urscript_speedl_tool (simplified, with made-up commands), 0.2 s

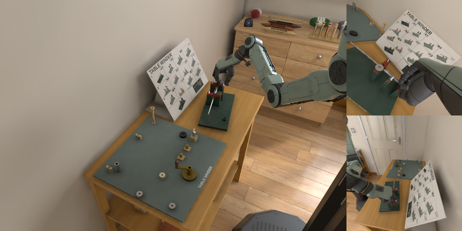R 257 864 1251, 0 100 0, -98 0 22, 12, tips 20 40 147, 32 70 150, 6 72 149, -13 48 72. Base. Camera 976, -1 66 75, 100 2 0

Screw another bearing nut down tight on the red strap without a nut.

speedl(in_tool([0.002, -0.004, -0.001, -0.02, 0.01, 0.57]), a=5)
rq_move(255)
set_thumb([0.000, 0.000, 0.000])
set_index([0.000, 0.000, 0.000])
set_middle([0.000, 0.000, 0.000])
set_ring([0.000, 0.003, -0.008])
set_base([0.000, 0.000, 0.00])
